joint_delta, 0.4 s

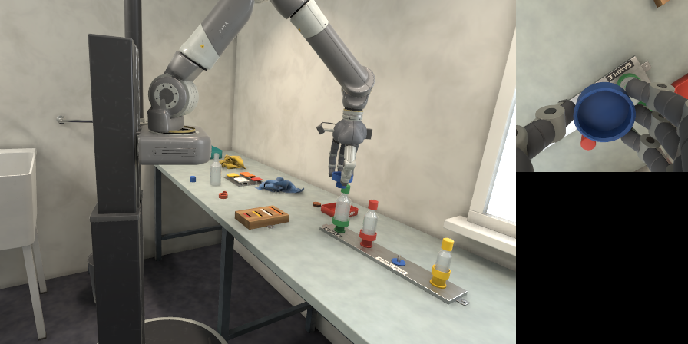R joints 22 30 8 105 -16 53 -96, 576 -131 239, 1 5 -100, 37 93 5, 60, tips 0 -40 176, 30 34 178, 0 43 179, -30 34 177. Torso joints 859. Base. Camera 22 -997 482, 29 92 -25, 96 -28 7

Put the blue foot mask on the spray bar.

R538600481320470591439485t500507499i500500500m500491499r500500500
